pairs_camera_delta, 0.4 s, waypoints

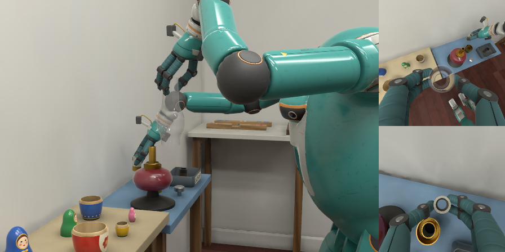R -173 114 1548, -54 83 12, -4 -16 99, 21, tips 0 -20 145, 12 18 146, -12 18 146. L -44 -98 1136, -42 78 46, 63 -12 77, 34, tips 0 26 145, 12 -24 146, -12 -26 146. Base. Camera 441, 0 -99 -15

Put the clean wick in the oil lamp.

R: position x=+38 y=-84 z=-115 rotation rx=+0.3 ry=-9.0 rz=-4.1 grip=-15 thumb thumb_x=+0 thumb_y=+18 thumb_z=-7 index index_x=+0 index_y=-14 index_z=-5 middle middle_x=+0 middle_y=-13 middle_z=-5 | L: position x=+0 y=+0 z=+0 grip=-15 thumb thumb_x=+0 thumb_y=-19 thumb_z=-6 index index_x=+0 index_y=+16 index_z=-5 middle middle_x=+0 middle_y=+16 middle_z=-5 | base forward=+0 left=+0 turn_left=+0.0
